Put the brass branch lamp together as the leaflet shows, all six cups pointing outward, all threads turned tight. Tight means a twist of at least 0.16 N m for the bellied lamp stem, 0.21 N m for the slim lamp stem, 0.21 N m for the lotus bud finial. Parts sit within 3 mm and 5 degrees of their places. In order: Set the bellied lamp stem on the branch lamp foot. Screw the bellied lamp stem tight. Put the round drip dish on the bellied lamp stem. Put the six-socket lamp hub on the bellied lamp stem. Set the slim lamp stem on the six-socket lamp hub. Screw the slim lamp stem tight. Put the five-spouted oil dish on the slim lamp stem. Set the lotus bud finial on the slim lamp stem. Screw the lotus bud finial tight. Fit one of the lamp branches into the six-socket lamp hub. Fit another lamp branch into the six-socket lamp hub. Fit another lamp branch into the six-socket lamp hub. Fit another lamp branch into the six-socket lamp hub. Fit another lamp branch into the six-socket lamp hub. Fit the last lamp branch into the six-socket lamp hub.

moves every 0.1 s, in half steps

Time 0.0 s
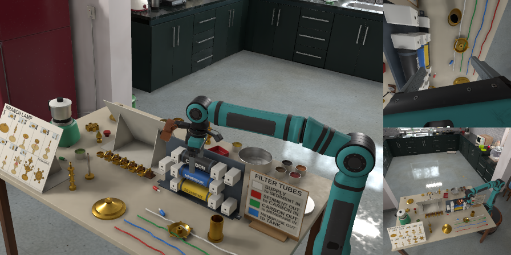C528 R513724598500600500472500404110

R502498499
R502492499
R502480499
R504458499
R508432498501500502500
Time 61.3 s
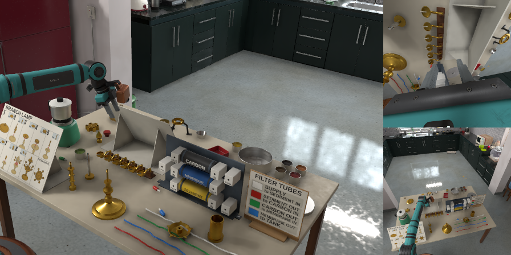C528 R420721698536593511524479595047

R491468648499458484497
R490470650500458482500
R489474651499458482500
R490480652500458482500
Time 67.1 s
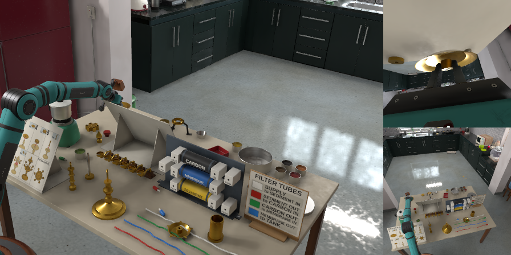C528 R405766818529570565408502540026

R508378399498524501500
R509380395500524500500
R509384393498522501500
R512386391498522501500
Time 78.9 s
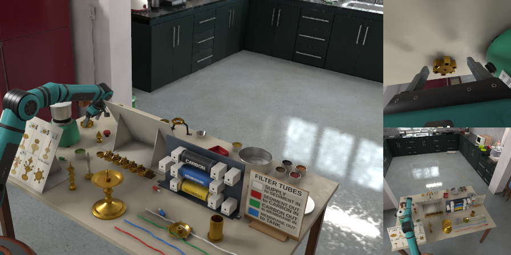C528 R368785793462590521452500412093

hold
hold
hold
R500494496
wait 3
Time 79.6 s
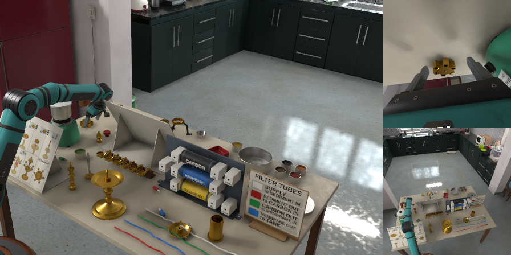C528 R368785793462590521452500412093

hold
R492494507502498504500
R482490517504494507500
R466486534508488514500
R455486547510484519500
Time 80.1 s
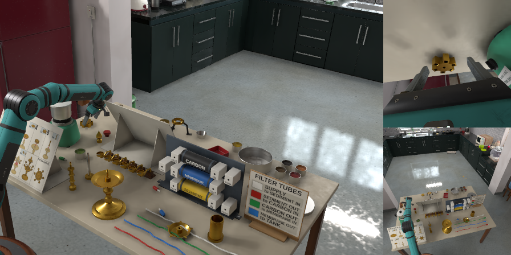C528 R365784796457588521456500410093

R452492547512480523500
R459504540509480524500
R473520523508484518500
R485534511505490513500
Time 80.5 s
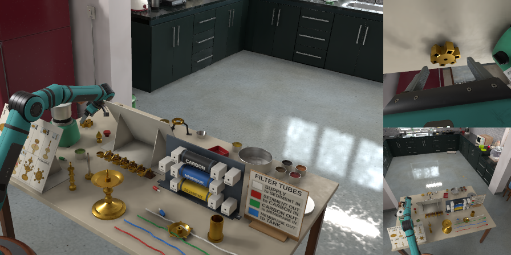C528 R358785802446581520465500406093

R494542502
R497540499
R499528498
hold
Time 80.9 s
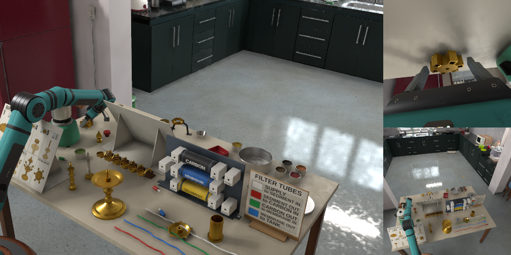C528 R358792803443580520466500406093

hold
R499498498500500500460
R499498498500500500460
R499498498500500500460
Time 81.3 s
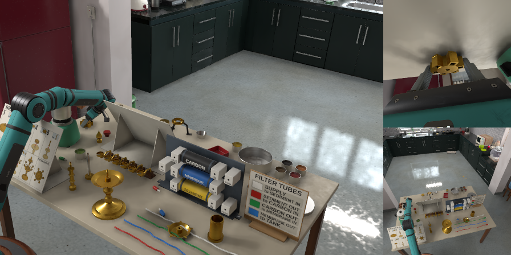C528 R358792803443580520466500406074

R501498497500500500490
R501498497500500500490
R501498497500500500490
hold
hold
R499498498
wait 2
R499482498500502500500
R499466498500506500500
R501440496499518498500
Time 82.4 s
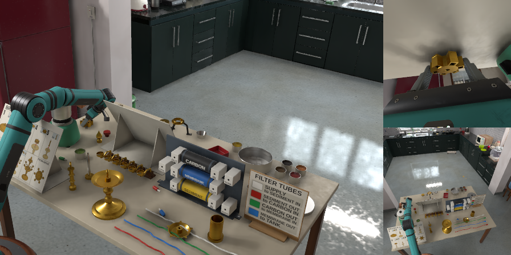C528 R358790803444580521464500407074

R503420490499530498500
R506404483499540496500
R511398475498546496500
R515394468501550497500
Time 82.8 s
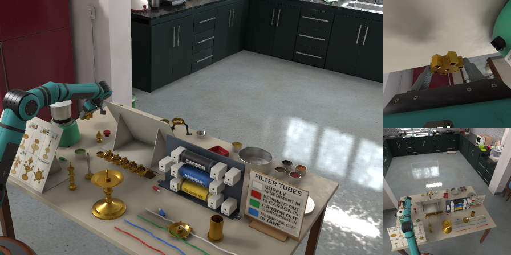C528 R359776801451581531445499416074

R517394459501550497500
R521394453500552497500
R521394447499552498500
R526394440499552499500
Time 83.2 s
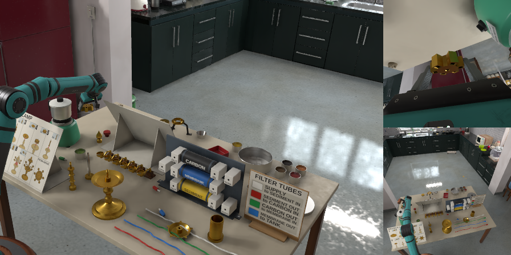C528 R362760794463582543424500435074

R530394432500552500500
R535392423501552498500
R537394414501552498500
R537396404501550498500
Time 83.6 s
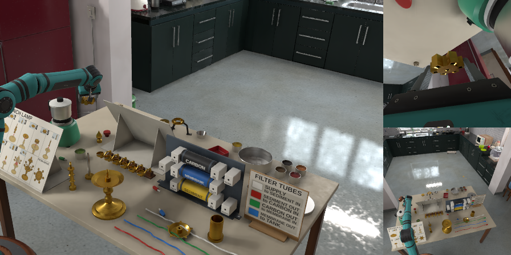C528 R368744782477582552409500459074

R535400392501550498500
R531408381501550498500
R525416371501550498500
R519430365500550498500
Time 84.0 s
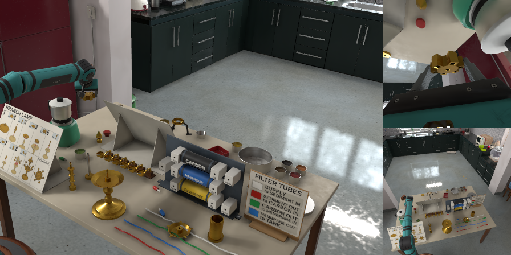C528 R373731764492582557401501486074

R519442359500550500500
R524458354500552500500
R529468351500552498500
R539480351500552498500
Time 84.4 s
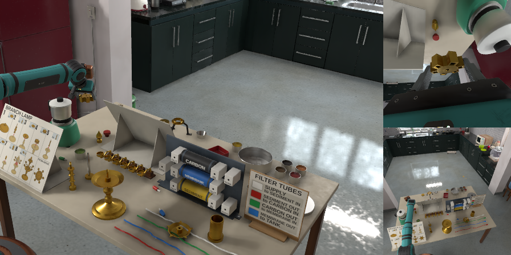C528 R377724741509582557401501514074

R544488350500552498500
R550494351500552498500
R555498352498552499500
R556500353499552498500
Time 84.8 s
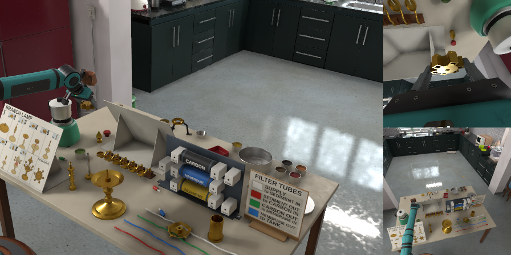C528 R385724718525582552409501542074

R558502353499552498500
R557504351499552498500
R558504351499552498500
R557506351499552498500
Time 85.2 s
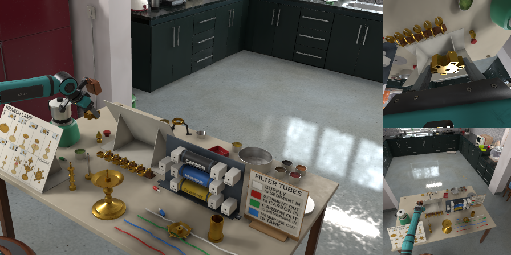C528 R394725695538582543424501565074

R557508351499552498500
R556508352499552499500
R556510352499552499500
R554512353498552499500
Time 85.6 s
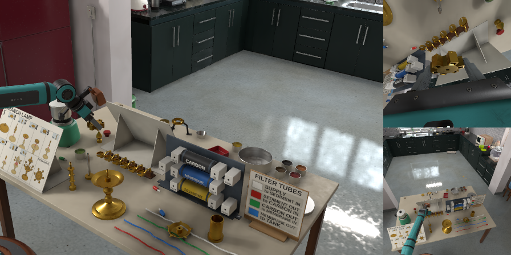C528 R403726672549581531446500584074

R556514354500552497500
R554514355499554497500
R552514356499554497500
R550514358499554497500
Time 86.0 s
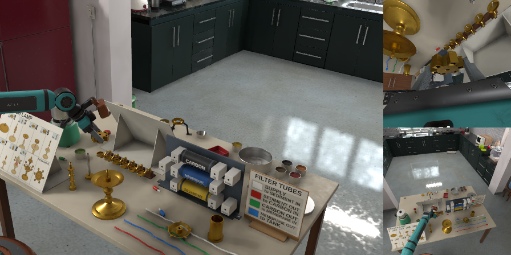C528 R412729649557581516472500596074

R549514358499552497500
R547516361499552498500
R546516366498552498500
R541518376500552498500
